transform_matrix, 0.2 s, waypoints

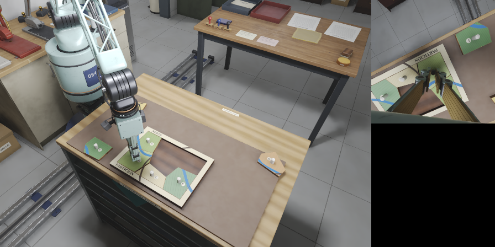R 828 -365 61, 0 0 -100, -85 53 0, 14. Base. Camera 1345 -771 882, -39 58 -72, 82 57 1
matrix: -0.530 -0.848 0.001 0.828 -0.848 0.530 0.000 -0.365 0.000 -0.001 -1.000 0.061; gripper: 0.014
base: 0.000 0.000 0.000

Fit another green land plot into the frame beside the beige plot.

matrix: -0.528 -0.849 0.002 0.828 -0.849 0.528 -0.001 -0.365 0.000 -0.002 -1.000 0.061; gripper: 0.040
base: 0.000 0.000 0.001
